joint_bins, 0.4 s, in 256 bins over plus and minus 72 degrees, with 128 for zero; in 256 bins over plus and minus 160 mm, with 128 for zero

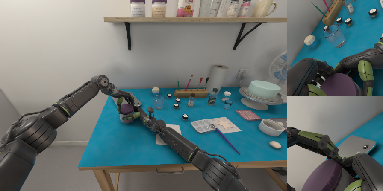R joints 48 13 -53 66 -116 9 -119, 663 63 47, 19 96 -18, 98 -19 4, 78, tips 18 -1 124, 21 92 126, 5 92 125, -12 91 122, -27 89 109. L joints 83 17 -70 50 90 -64 -20, 657 63 91, -5 -7 -100, -65 76 -2, 78, tips 15 -2 125, 21 -95 125, 2 -96 125, -13 -90 122, -27 -91 109. Torso joints 373. Camera 113 -6 505, 85 -6 -52, -6 -100 0

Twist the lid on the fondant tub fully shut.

127 128 130 129 125 129 129 219 131 87 134 129 151 129 128 140 129 128 135 127 128 129 128 128 128 129 128 130 126 123 219 137 165 134 128 101 129 125 111 129 125 119 128 128 126 127 128
